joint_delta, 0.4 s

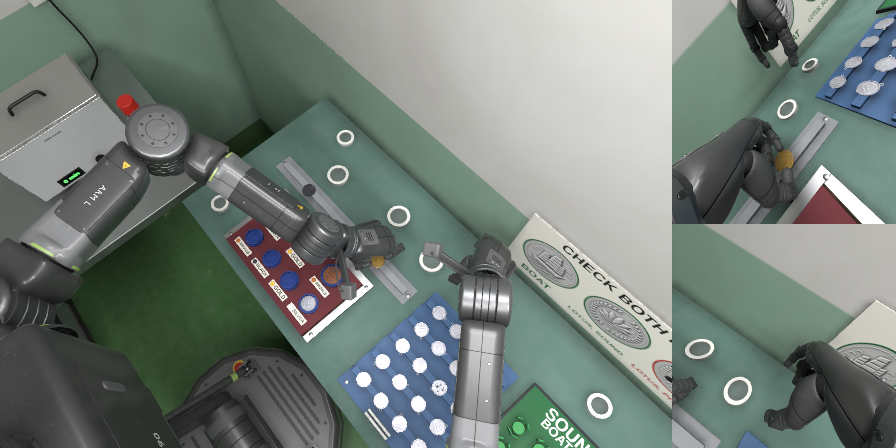R joints 71 29 -68 73 60 -56 37, 645 -113 81, -4 24 -97, 99 16 0, 48, tips 15 4 124, 15 90 124, 6 43 74, -10 40 66, -21 39 59. L joints 91 22 -113 93 47 -48 74, 534 18 15, 0 -1 -100, -94 35 0, 15, tips 17 -25 107, 17 -66 108, 6 -44 69, -10 -40 61, -21 -39 55. Torso joints 280. Base. Camera 337 -203 911, 19 35 -92, 76 -64 -9

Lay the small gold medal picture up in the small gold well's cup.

R501501500502500499501500t500500500i500500500m500500499r500500500l500500500 L553602494689473443561496t500498498i500504499m500499498r500499499l500499499 T499
